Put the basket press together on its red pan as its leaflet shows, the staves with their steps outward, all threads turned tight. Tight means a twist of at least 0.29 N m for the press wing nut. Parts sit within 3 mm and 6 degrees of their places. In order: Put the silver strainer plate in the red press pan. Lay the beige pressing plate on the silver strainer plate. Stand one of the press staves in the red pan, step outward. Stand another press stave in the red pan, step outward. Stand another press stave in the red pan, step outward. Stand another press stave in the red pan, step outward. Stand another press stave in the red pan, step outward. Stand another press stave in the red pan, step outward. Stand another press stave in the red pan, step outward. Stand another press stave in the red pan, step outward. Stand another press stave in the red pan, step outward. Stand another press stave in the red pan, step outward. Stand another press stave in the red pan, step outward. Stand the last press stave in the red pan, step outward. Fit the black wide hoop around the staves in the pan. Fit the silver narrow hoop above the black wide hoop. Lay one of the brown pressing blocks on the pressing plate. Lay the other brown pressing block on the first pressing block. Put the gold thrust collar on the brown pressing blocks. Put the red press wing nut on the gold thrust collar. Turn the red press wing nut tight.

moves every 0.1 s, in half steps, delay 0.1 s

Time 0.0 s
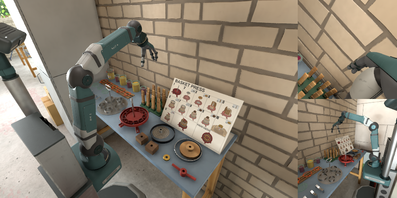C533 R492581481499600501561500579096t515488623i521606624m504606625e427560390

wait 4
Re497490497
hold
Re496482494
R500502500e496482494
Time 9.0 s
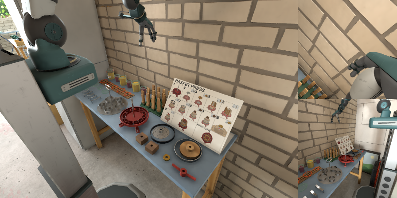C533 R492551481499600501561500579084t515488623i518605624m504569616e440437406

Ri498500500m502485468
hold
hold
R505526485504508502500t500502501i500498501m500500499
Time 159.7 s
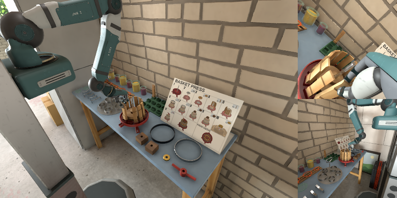C533 R451632442506600504575493565000t515536624i516554625m507545563e458501442

R508502493503508504500
R504504497
R501508498
R500512500
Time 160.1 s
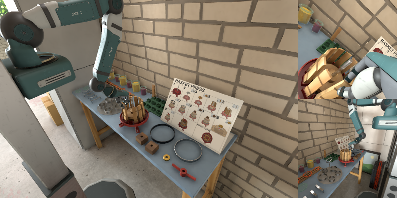C533 R452633441504600505579494561000t515536624i516554625m507545563e459502441

R500512500
hold
hold
hold
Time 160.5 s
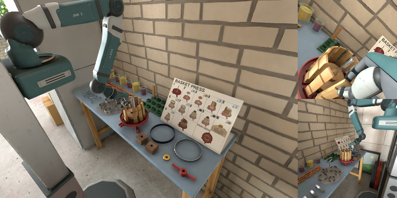C533 R452634441504600505579494561000t515536624i516554625m507545563e459504441

hold
R496492498
R492484498
R494486499
hold
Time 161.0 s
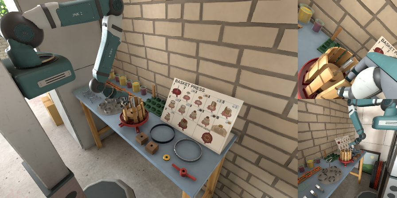C533 R451632441504600506579494562000t515536624i516554625m507545563e459502442

hold
hold
R502502501
R501504503
R501504503
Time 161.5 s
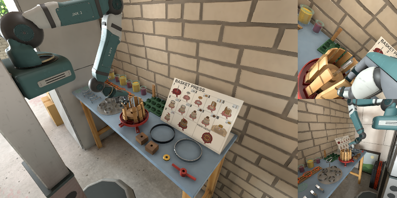C533 R451632441504600506579494562000t515536624i516554625m507545563e459502442

R501504503
R502506501
R502510501
R500512500
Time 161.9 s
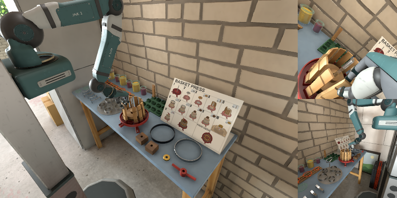C533 R452633441504600506579494562000t515536624i516554625m507545563e459503442

R500510500
R500506500
hold
hold
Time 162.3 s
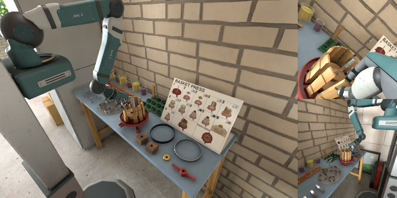C533 R452635441504600506579494562000t515536624i516554625m507545563e459505442

hold
R496504503500498500500
R496508504
R495510506500496500500
R496510507t502507498i501495499
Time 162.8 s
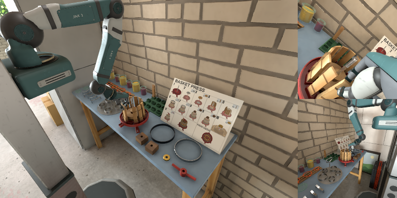C533 R451636442504600506578494562000t515536624i516554625m507545563e458506443

R497508505t500502499i500498499
R499506502t500499500i500501500
Rt500497500i500503500
R500502500t500495500i499505500
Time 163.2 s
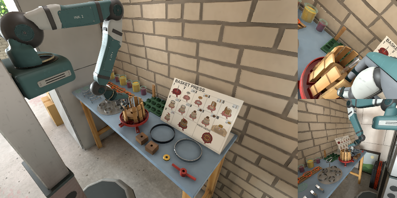C533 R451638443503600506577494563001t515534624i516555626m507545563e458508443

Rt500492500i499510500m500498503
Rt500496500i499508500m500499503
Rm500499507
R500492500i500501500m500501505
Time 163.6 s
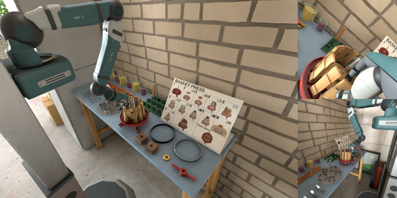C533 R451638443503600506577494563011t515528624i515564626m507544566e458508444

R500470500m500500503
R501448507500498500500m499500502
R504436529500494500500m499500502
R511440559499488502500m500500502
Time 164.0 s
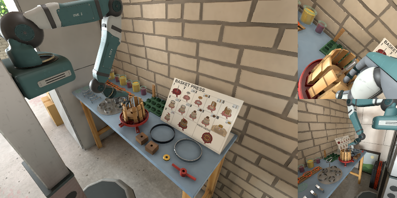C533 R451631444503600506577494564011t515528624i515565626m506544571e456497444

R524464597499484502500m500500502
R538490622499484502500m500500502
R552508629501490503500m500500502
R566516624500496504500
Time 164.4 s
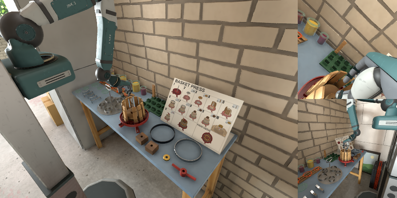C533 R457625463502600506570495572011t515528624i515565626m506543573e447487448

R575520618500500504500
R581520612500502504500
R581520612
R580518613501502503500
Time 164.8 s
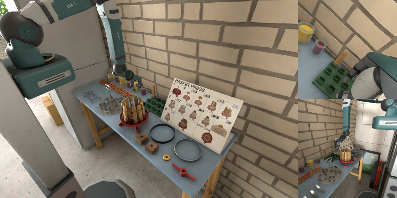C533 R472629487498600505570498572011t515528624i515565626m506543574e447492451

R580516613501502503500
R579514611501502503500
R575518606501502503500
R566528593501502503500t500505500i500494500
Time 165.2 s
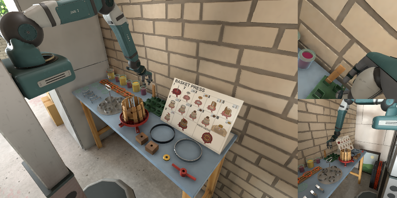C533 R489633511495600505570500571011t515528624i515565626m506543574e447505453

R542546559
R521556526t500505500i500494500
R506554505t500505500i501495500
R503542499t500505500
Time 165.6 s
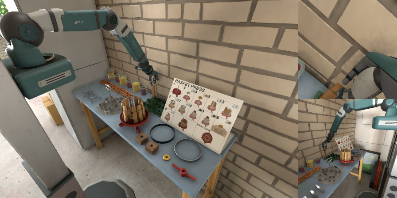C533 R496642522494600505571501571003t515534624i516559626m506544574e447521454

R501524498t500502499i500497499
Rt500501499i500497499m500500499
Rt500502499i500496499m500500498
hold
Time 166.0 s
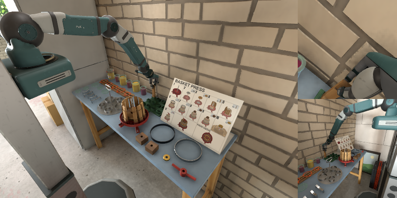C533 R496646521494600505571500571000t515535624i516556626m506544573e447525453

R500492500
R500472500
R499446493
R492424471496496498500
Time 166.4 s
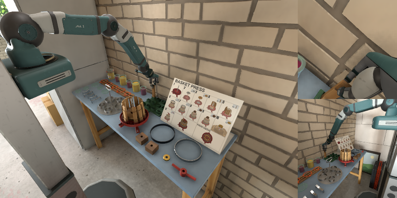C533 R496642521495600506571500571000t515535624i516555626m506544572e448518454

R485414445492490494500
R476416414487484491500
R471422392484480488500
R467428381482478487500
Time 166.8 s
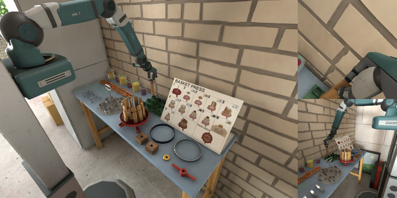C533 R493626508500600500565500576000t515535624i516555626m506544572e448494450

R467430378482478487500
R467430377481480488500
R467432377481480488500
R464436375482480487500
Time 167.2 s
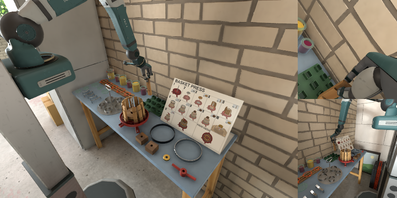C533 R486611483511599489554504584000t515535624i516555626m506543572e446473440

R461446371482482487500
R457464367482484487500
R452484367482484487500
R445510368483484485500
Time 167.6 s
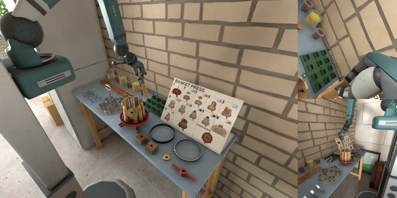C533 R478601457523595480544509590000t515535624i516555626m506544572e445461430

R439536376485482481500
R433568397490478475500
R433590429495476469500
R436604462502474465500
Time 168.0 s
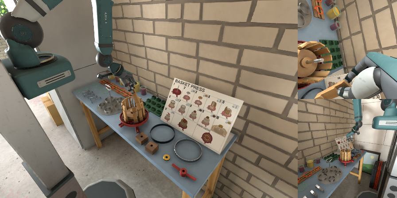C533 R465610435540588476533510594000t515535624i516555626m506543572e456478433

R445598489507476468500
R462574501508482475500
R475548505506488483500
R488524505
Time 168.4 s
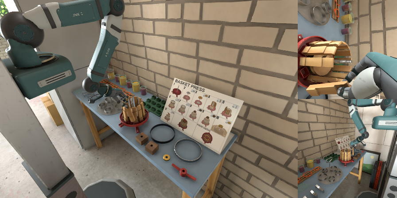C533 R456627433560579487519501598000t515535624i516555626m506543572e459510442

R496508503502498496500
hold
R500500500500500500500
Rt501505499i501496499m500500499
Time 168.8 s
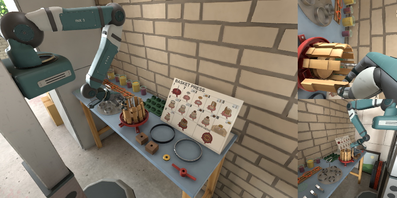C533 R455629433562578489518500598000t515536624i516555626m506543572e459513443

R503500504504504504500t501508498i501493498m500500497
R505502507507510508500t501508498i501493498m500500497
R508506511510512512500i501492497m500500497
R510508512510512512500m500500497
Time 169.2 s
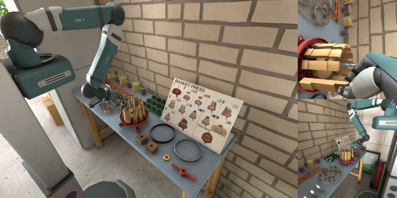C533 R456630434559580489522497598000t516538624i516554626m506544569e459511442

R510508516507508508500m500500497
R510508516504504506500m500500497
R505504512503502504500m500500497
R504502506
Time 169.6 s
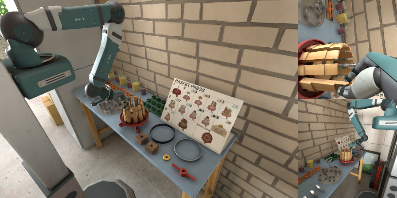C533 R458632437554584490527494596000t515537624i516555626m507544566e459510443

R501500503
Rm500501498
hold
hold
R501502498502500496500
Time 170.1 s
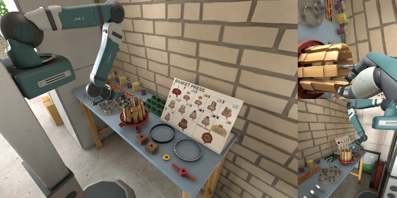C533 R458632438553584490527494596000t515537624i516555626m507545563e459510443

R501502498503498495500
R499504497501498494500
R499504497501498494500
R501506498
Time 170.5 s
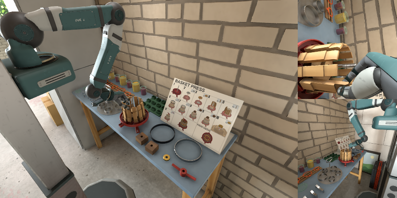C533 R458632438556582492526492596000t515537624i516555626m507545563e459514443

R500508500
R500510500
R500510500
R500508500
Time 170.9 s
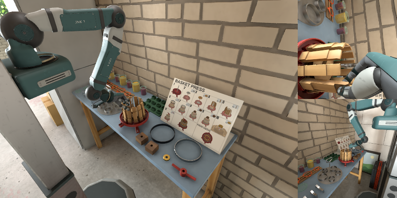C533 R458634438557582492526491596000t515537624i516555626m507545563e459516443

hold
hold
hold
R497502501
R496506504500498500500
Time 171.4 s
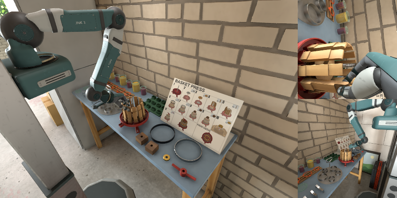C533 R458635438557582492526491596000t515537624i516555626m507545563e459516443

R495510506
R493510505500498500500t500506498i501494498
R496508503500498500500t500502499i500498499
R499506502t500499500i500501500
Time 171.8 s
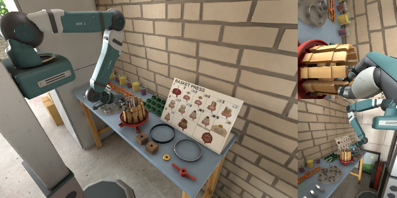C533 R457637439557582493524491597000t515536624i516555626m507545563e458518444

Rt500497500i499503500
Rt500495500i499505500
Rt500491500i499510499m500499505
Rt500495500i499507500m500499504
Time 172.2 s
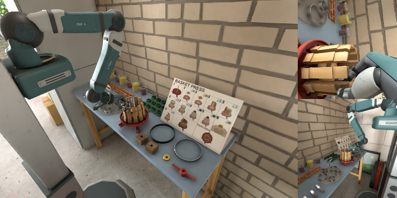C533 R457637439557582493524491597007t515531624i515561625m507544564e458519444

Rm500499508
R500496500
R501478498m500501504
R505464494500502500500m500500502
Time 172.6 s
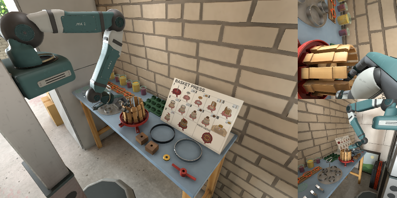C533 R457635439557582493524491597011t515528624i515565626m507543571e458517444

R518468478500510500500m499500502
R531482464500516500500
R532494462500518500500m500500502
R525498472500514500500
